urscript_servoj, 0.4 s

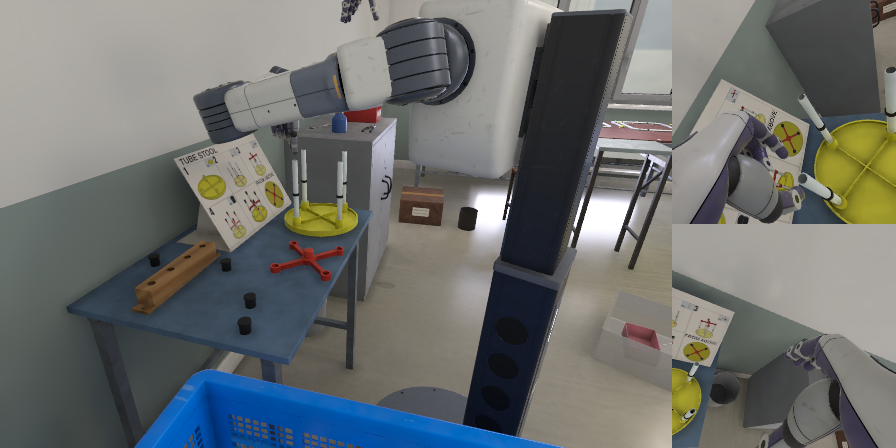R joints 120 55 -77 91 -94 98 -144, 544 -307 1373, 0 0 -100, 100 0 0, 96, tips 15 -12 123, 21 106 124, 4 106 125, -13 107 122, -28 104 102. L joints 74 18 -78 87 58 -60 36, 601 -64 1013, -4 -11 -99, -81 58 -3, 21, tips 15 -22 124, 15 -72 125, 6 -43 74, -10 -40 66, -22 -39 59. Torso joints 760. Base. Camera -217 753 1273, 57 -71 -41, -78 -63 1
servoj([2.1017, 0.9551, -1.3392, 1.5918, -1.6348, 1.7101, -2.5166]) # right
rq_move(0) # right
set_thumb([0.015, -0.012, 0.123]) # right
set_index([0.021, 0.106, 0.124]) # right
set_middle([0.004, 0.106, 0.125]) # right
set_ring([-0.013, 0.107, 0.122]) # right
set_little([-0.028, 0.104, 0.102]) # right
servoj([1.2906, 0.3202, -1.3554, 1.5219, 1.0141, -1.0555, 0.6349]) # left
rq_move(199) # left
set_thumb([0.015, -0.022, 0.124]) # left
set_index([0.015, -0.072, 0.125]) # left
set_middle([0.006, -0.043, 0.074]) # left
set_ring([-0.010, -0.040, 0.066]) # left
set_little([-0.022, -0.039, 0.059]) # left
set_torso([0.760])
set_base([0.000, 0.000, 0.0000])

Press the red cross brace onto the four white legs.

rq_move(25) # left
set_thumb([0.015, 0.012, 0.123]) # left
set_index([0.023, -0.102, 0.126]) # left
set_middle([0.005, -0.094, 0.126]) # left
set_ring([-0.010, -0.040, 0.065]) # left
set_little([-0.021, -0.039, 0.059]) # left
set_base([0.000, 0.000, -0.0001])
